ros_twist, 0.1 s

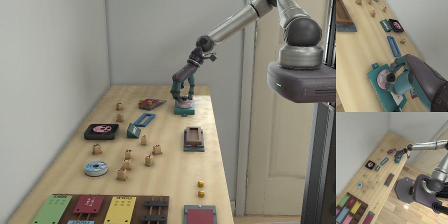R 423 -272 61, -2 -1 -100, 90 44 -2, 34, tips 15 22 124, 24 70 125, 6 71 125, -10 41 62, -22 40 55. Base. Camera 580 1262 516, -5 -95 -32, -100 6 -1

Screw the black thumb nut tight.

twist: {linear: {x: 0.000, y: 0.004, z: -0.003}, angular: {x: -0.01, y: 0.00, z: 2.09}}
gripper: {position: 0.033}
thumb: {thumb_x: 0.000, thumb_y: 0.000, thumb_z: 0.000}
index: {index_x: 0.000, index_y: 0.000, index_z: 0.000}
middle: {middle_x: 0.000, middle_y: 0.000, middle_z: 0.000}
ring: {ring_x: 0.000, ring_y: 0.000, ring_z: 0.000}
little: {little_x: -0.003, little_y: -0.001, little_z: 0.012}
cmd_vel: {linear: {x: 0.000, y: 0.000}, angular: {z: 0.00}}
